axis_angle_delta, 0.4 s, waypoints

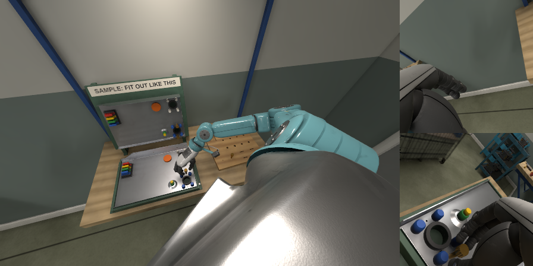R 335 -258 56, 2 2 -100, 35 94 2, 23, tips 16 28 124, 24 66 125, 6 66 125. L 362 302 255, 0 0 -100, -100 0 0, 96, tips 15 12 123, 21 -106 124, 4 -106 125. Base. Head -50 46. Camera 84 -62 633, 45 -53 -72, -76 -65 0

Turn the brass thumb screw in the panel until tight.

right position: 0.1 0.1 0.1; rotation: 0.00 -0.03 1.00 47.4; gripper: 2.5; thumb: 0.0 0.0 0.0; index: 0.0 0.0 0.0; middle: 0.0 0.0 0.0
left position: 0.0 0.0 0.0
base: 0.0 0.0 0.0
